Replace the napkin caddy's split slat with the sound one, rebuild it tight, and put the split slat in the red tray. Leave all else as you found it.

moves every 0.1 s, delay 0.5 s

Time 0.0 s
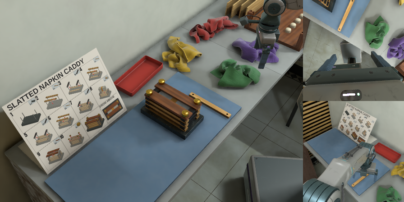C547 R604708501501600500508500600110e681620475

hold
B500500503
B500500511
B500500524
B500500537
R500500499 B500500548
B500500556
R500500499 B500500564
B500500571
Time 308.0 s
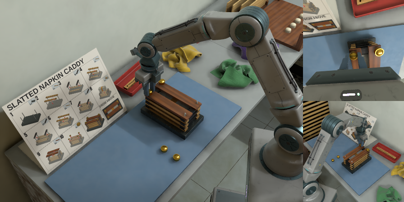C547 R499740486500600501576499565024e570641455

R500501500499557500500
R500501500499557500500
R500502500500553500500
R500501500500534500500
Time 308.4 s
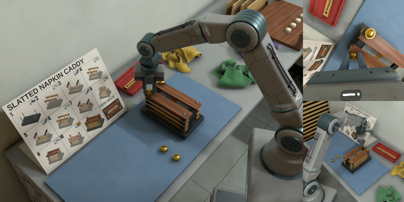C547 R499740486500600501597500477024e566640448

hold
hold
hold
R500501500500496500511
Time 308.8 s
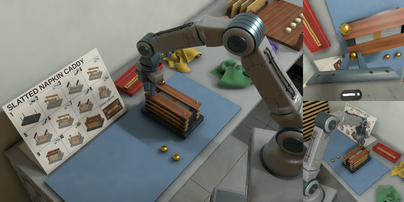C547 R499740486500600500550500413024e563641442

R500501500500489500500
R500501500500471500500
R500500500500453500500
R500500501500444500500
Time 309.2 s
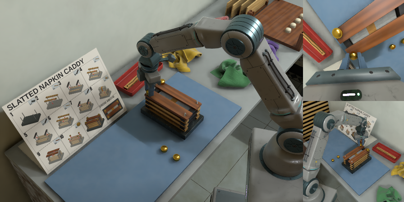C547 R499740486500600500540500408024e563641442

R500499501500443500500e509500515
R500499500501443500500
R500500500501443500500
R500500499500444500500
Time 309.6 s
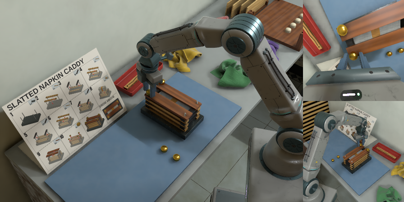C547 R499740486500600500565500424035e563641443

R500500500500444500500
R500500500500443501500
R500500500500443500500e509503517
R500500500501443500500
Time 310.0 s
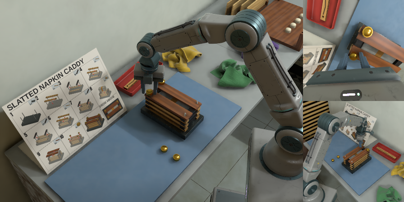C547 R499740486500600501600500508035e567641450

R500499501501443501500
R500500499500444500500
R500500500500444500500
R500500500500443500500
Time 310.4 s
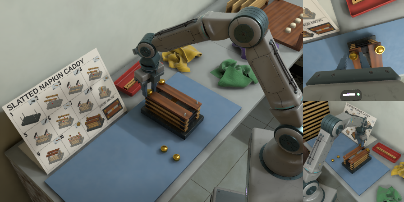C547 R499740486500600500569500572035e570641454

R500499500501443501500
R500500500501443501500e508507517
R500500500501443500500
R500500500500444500500
